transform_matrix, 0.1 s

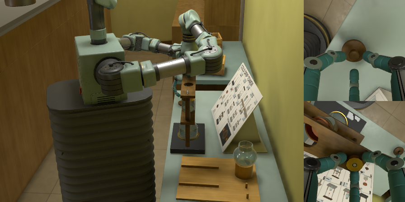R 418 41 296, -1 0 -100, 34 94 0, 33, tips 0 -24 146, 22 12 147, -21 13 147. L 482 321 63, 0 0 -100, 71 71 0, 34, tips 0 25 146, 21 -13 146, -22 -13 147. Base. Camera -118 -1537 933, 20 88 -42, 97 -24 -4
right matrix: -0.941 0.338 -0.006 0.418 0.338 0.941 0.000 0.041 0.006 -0.002 -1.000 0.296; gripper: 0.033; thumb: 0.000 -0.024 0.146; index: 0.022 0.012 0.147; middle: -0.021 0.013 0.147
left matrix: -0.709 0.705 0.001 0.482 0.705 0.709 0.001 0.321 0.000 0.002 -1.000 0.063; gripper: 0.034; thumb: 0.000 0.025 0.146; index: 0.021 -0.013 0.146; middle: -0.022 -0.013 0.147
base: 0.000 0.000 0.000

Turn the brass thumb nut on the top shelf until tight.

right matrix: -0.942 0.337 -0.006 0.419 0.337 0.942 0.000 0.041 0.005 -0.002 -1.000 0.296; gripper: 0.037; thumb: 0.000 -0.026 0.147; index: 0.023 0.013 0.147; middle: -0.023 0.014 0.147
left matrix: -0.709 0.705 0.001 0.483 0.705 0.709 0.001 0.321 0.000 0.002 -1.000 0.063; middle: -0.022 -0.013 0.146
